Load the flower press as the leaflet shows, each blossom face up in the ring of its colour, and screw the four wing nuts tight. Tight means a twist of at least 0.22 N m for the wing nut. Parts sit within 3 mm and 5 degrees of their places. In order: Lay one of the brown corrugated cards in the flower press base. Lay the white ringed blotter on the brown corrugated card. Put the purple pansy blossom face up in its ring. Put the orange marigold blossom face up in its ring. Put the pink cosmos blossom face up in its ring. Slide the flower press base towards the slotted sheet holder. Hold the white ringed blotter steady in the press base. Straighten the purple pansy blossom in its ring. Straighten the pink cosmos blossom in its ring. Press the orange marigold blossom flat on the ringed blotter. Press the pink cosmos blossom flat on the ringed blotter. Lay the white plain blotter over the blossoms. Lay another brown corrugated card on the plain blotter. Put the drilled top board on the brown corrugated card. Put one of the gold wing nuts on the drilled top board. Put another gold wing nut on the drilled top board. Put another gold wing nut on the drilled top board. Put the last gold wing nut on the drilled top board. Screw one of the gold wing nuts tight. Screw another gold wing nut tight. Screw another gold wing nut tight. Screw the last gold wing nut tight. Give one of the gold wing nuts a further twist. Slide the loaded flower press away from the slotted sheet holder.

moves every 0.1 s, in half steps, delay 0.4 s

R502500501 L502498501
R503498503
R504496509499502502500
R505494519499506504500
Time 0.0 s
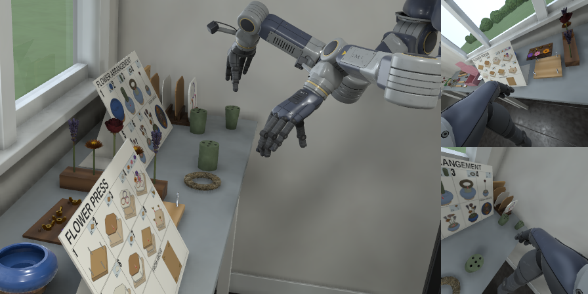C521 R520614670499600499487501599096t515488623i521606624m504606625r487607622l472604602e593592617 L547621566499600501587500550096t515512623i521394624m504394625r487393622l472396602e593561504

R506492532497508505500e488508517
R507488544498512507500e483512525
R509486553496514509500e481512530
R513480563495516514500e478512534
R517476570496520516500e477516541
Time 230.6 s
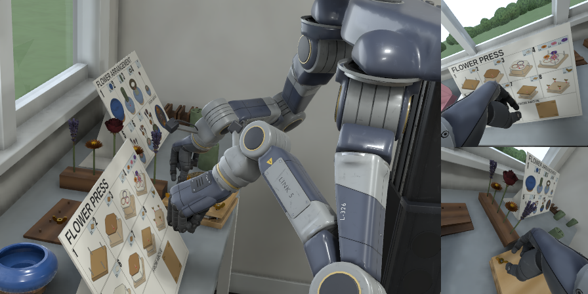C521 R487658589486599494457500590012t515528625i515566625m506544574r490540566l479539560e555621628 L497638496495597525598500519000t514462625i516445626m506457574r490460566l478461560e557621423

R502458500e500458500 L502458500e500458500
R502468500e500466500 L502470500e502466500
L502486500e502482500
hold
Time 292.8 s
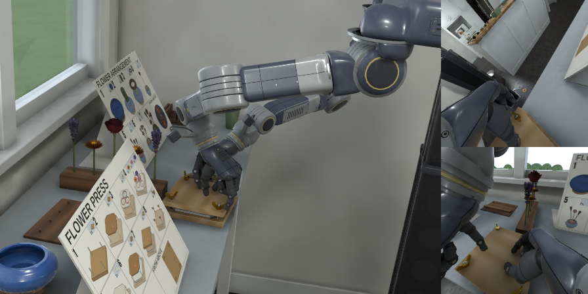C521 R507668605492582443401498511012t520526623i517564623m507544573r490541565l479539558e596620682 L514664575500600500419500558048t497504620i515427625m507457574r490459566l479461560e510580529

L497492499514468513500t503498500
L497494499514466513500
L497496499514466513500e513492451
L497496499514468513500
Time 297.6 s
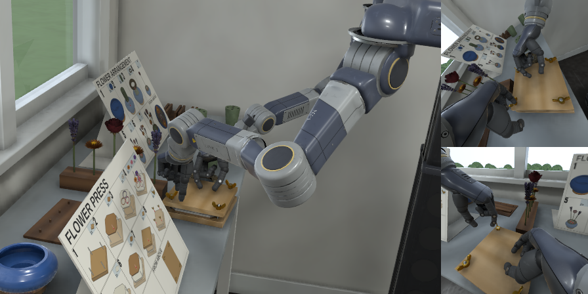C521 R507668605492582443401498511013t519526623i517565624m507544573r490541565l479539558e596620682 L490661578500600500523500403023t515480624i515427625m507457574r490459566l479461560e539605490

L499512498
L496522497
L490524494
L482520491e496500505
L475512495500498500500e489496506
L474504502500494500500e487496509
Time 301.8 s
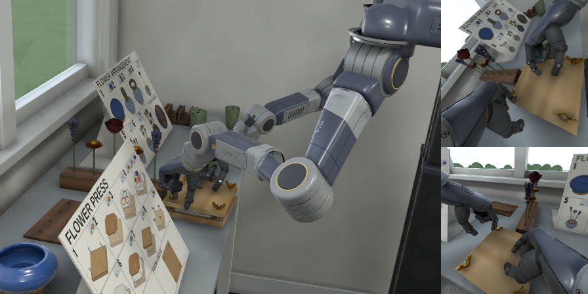C521 R507668605492582443401498511014t520526623i517565624m507544573r490541565l479539558e596620682 L490666577500600501560500420022t515480624i516428625m507457574r490459566l479461560e547612490

L501502529500494500500i497490502
L515502528500494500500i498487502
L529502525502494499500i498486502
L540504520502494499500i499487502e517514502
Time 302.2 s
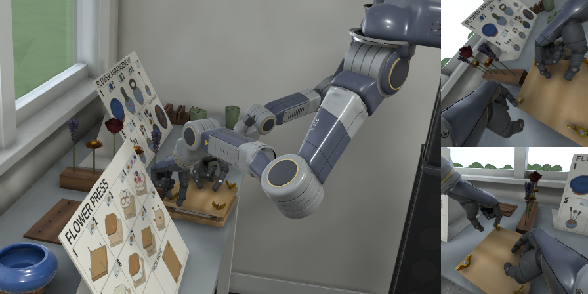C521 R507668605492582443401498511014t520526623i517565624m507544573r490541565l479539558e596620682 L486666580500600500564500423018t515480624i516437624m507457574r490459566l479461560e544613494

L539504507500496500500i499489501e521512496
L538506500501496497500i500492501
L523504484499494498500i501502500
L512502476499494498500i502506500
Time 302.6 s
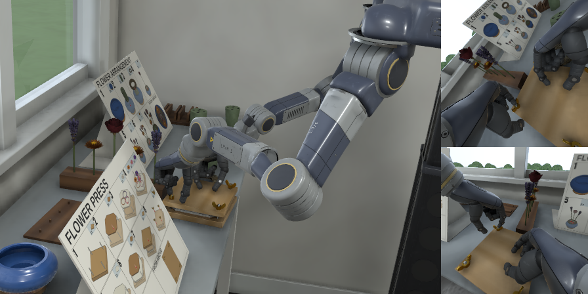C521 R507668604492582443401498511014t519525623i517565624m507544573r490541565l479539558e596620682 L488666583499600500568500427022t515479624i514429625m507457574r490459566l479461560e544615497

L498500474500494500500i502509500
L487500475500494500500i501511500
L476500481500494500500i500511499
L467500488500492500500i500510499
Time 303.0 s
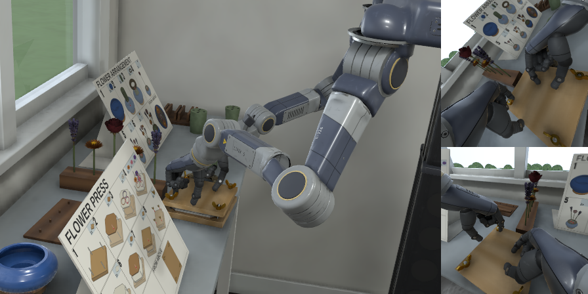C521 R507668605492582443401498511014t520525623i517565624m507544573r490541565l479539558e596620682 L495666582500600500571500430029t515480624i514415626m507457574r490459566l479461560e550618495

L463500499498492501500i499506499
L466500509498492501500
L475502517500492500500i498497500
L483502524500492500500i498493501
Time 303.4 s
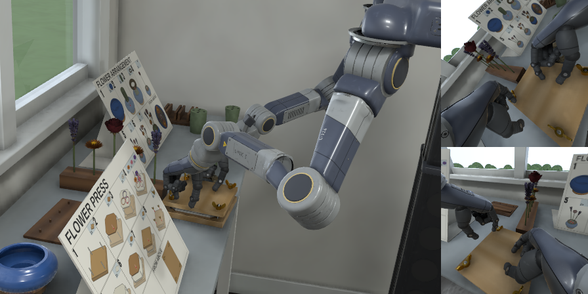C521 R507668605492582443401498511014t520526623i517565624m507544573r490541565l479539558e596620682 L492666579500600501574501433023t515480624i516427625m507457574r490459566l479461560e552618493

L497502529500492500500i498490502
L509502529500494500500i498488502
L525502530500496500500i499486502
L534504523500494500500i499488501
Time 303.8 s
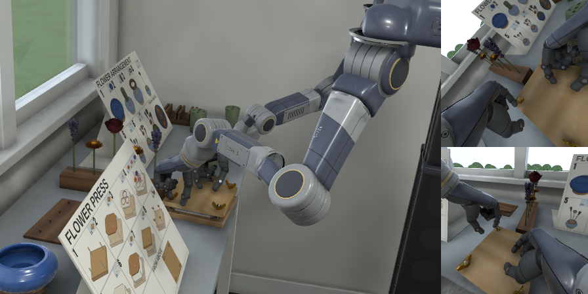C521 R507668605492582443401498511014t520526623i517565624m507544573r490541565l479539558e596620682 L487666581500600500578500437018t515479624i516437624m507457574r490459566l479461560e548618497

L539506514502494499500i500489501e522514502
L538506503501496497500
L525502487500496500500i501503500
L516500478500494500500i501506500
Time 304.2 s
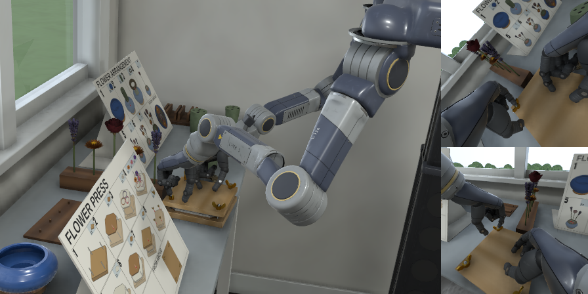C521 R507668604492582443401498511014t519525623i517565624m507544573r490541565l479539558e596620682 L489666584499600499581500441022t515479624i514429625m507457574r490459566l479461560e548620501

L502500474500494500500i501509500
L491500473499494498500i501511500
L479500477499494498500i500512499
L468500483500494500500i500509499
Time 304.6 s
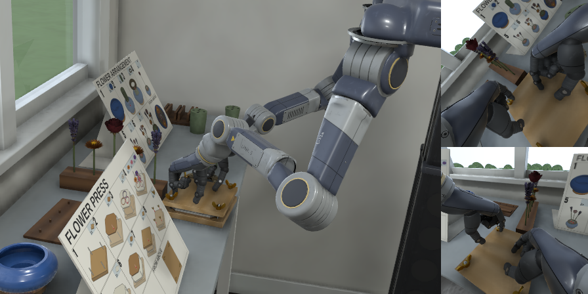C521 R507668605492582443401498511014t520525623i517565624m507544573r490541565l479539558e596620682 L495667584499600500583501445028t515480624i514416626m507457574r490459566l479461560e553623500

L464500492i499505499
L464500501498496501500
L469502509i498496501
L476502519i498492501
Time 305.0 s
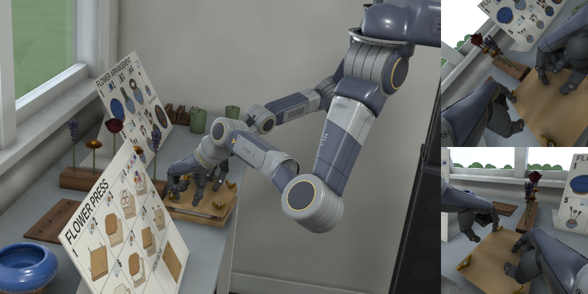C521 R507668605492582443401498511014t520526623i517566624m507544573r490541565l479539558e596620682 L494666580500600500585500448022t515480624i516428625m507457574r490459566l479461560e555623498

L490502523i497487502
L500500527i497483503
L509500527i497479504
L515502528i497476504
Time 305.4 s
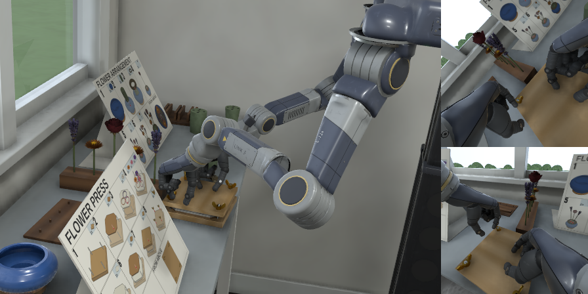C521 R507668605492582443401498511014t520526623i517566624m507544573r490541565l479539558e596620682 L488666581500600500586500449017t515479624i516439623m507457574r490459566l479461560e551622500

Li498479502
Li498478502
Li499477501
L508506523i499476501
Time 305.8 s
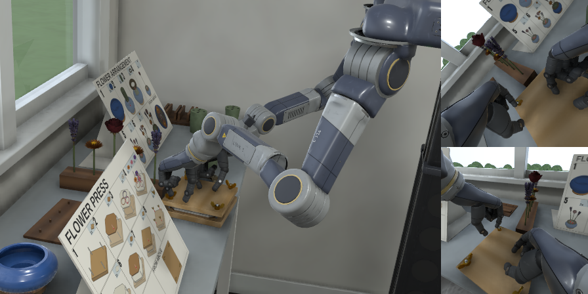C521 R507668605492582444401498511014t519526623i517566624m507544573r490541565l479539558e596620682 L488666583499600499587500451018t515479624i515436624m507457574r490459566l479461560e549623503

L507506521i499475501
L504506516i500475501
L500506509i500475501e498494492
L496504502i501475500e497492490
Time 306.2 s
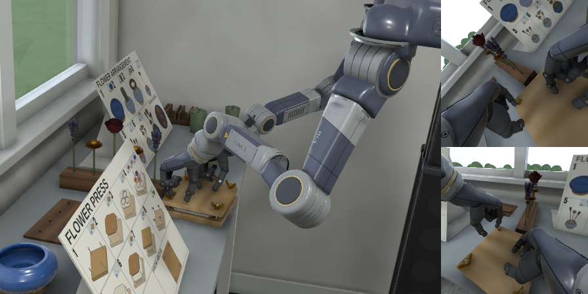C521 R507668605492582444401498512014t519526623i516566624m507544573r490541565l479539558e597620682 L489666583499600499588500452020t515480624i515433624m507457574r490459566l479461560e550623503

L494502497i501475500e499494489
L492498497
L491492500
L491490500
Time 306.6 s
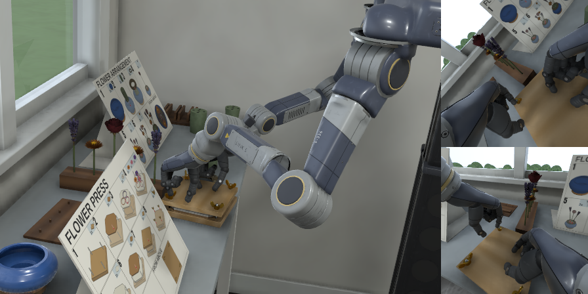C521 R507668605491582444401498512014t519526623i517566624m507544573r490541565l479539558e597620682 L490665583499600499587500451022t515480624i514429625m507457574r490459566l479461560e550623503

L489490501i499485499
L489490501501504502500i498488499
L492490502501508502500i498490499
L492490502500512500500i498494500
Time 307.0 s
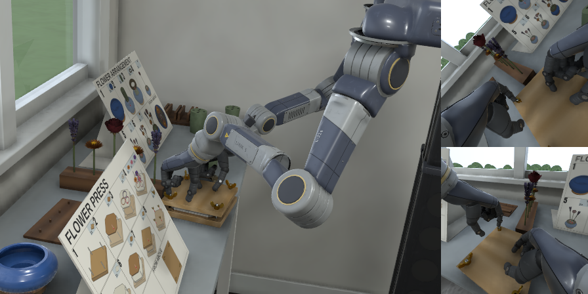C521 R507668605491582443401498512014t520526623i517566624m507544573r490541565l479539558e597621682 L490664582500600500586500450027t515480624i516420626m507457574r490459566l479461560e550622501

L496490505500516500500i500513500
L497490504498520501500i501516500
L497492504497526499500i501513499
L496494505499530498500i500506500
